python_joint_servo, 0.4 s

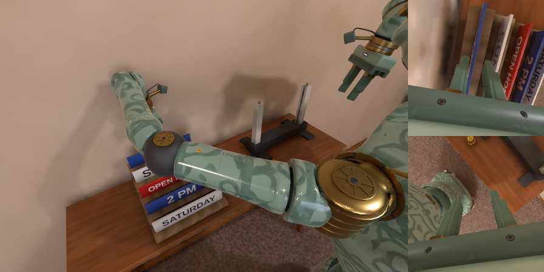R joints 119 39 -60 130 -105 117 -6, 372 -95 315, 13 29 -95, 90 -43 -1, 43. L joints 115 53 -91 53 -112 120 -124, 617 437 199, 2 -30 -95, -100 -7 0, 22. Torso joints 184. Base. Camera 1 511 638, 74 -27 -61, -40 -91 -8
right.servo_j([2.082, 0.684, -1.044, 2.265, -1.835, 2.047, -0.112])
right.gripper.move(0.043)
left.servo_j([2.015, 0.922, -1.587, 0.930, -1.961, 2.088, -2.157])
left.gripper.move(0.022)
torso.move(0.184)
base.move(0.000, 0.000, 0.000)

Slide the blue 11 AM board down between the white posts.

left.servo_j([1.978, 0.933, -1.574, 0.946, -1.952, 2.045, -2.137])
